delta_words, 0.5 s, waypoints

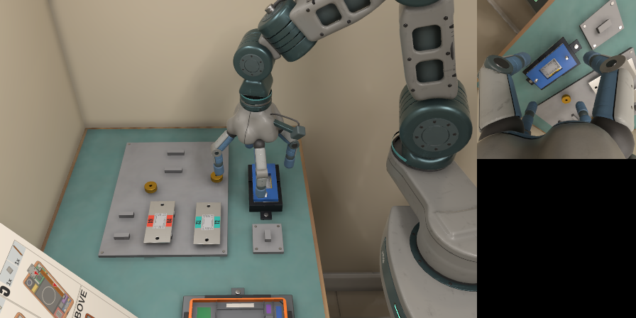R 30 682 721, 1 100 0, -99 1 -13, 127, tips 0 -72 158, 74 0 158, 0 74 158, -75 0 158. Base. Camera 761, 0 68 74, 100 1 0

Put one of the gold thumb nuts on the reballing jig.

R left 40 up 2 near 1 ccw 12 close 42t500523500i479500500m500479500r521500500 B500500500
